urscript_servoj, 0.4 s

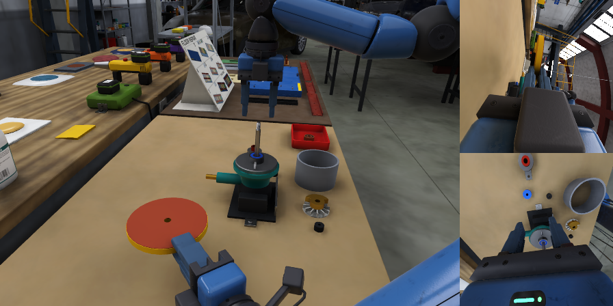R joints -8 19 86 0 -105 -98, 543 -151 179, 0 1 -100, -96 -27 0, 50. L joints 29 9 39 107 -72 -45, 523 230 95, 80 -59 0, 0 0 100, 10. Torso joints 845. Base. Camera 336 523 416, 34 -83 -44, -92 -39 1
servoj([-0.1380, 0.3246, 1.5041, 0.0061, -1.8298, -1.7072]) # right
rq_move(119) # right
servoj([0.5087, 0.1522, 0.6801, 1.8695, -1.2613, -0.7853]) # left
rq_move(227) # left
set_torso([0.845])
set_base([0.000, 0.000, 0.0000])

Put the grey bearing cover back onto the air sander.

servoj([0.0130, 0.3745, 1.2595, -0.0028, -1.6292, -1.9274]) # right
rq_move(107) # right
servoj([0.5077, 0.1524, 0.6788, 1.8726, -1.2628, -0.7875]) # left
rq_move(255) # left
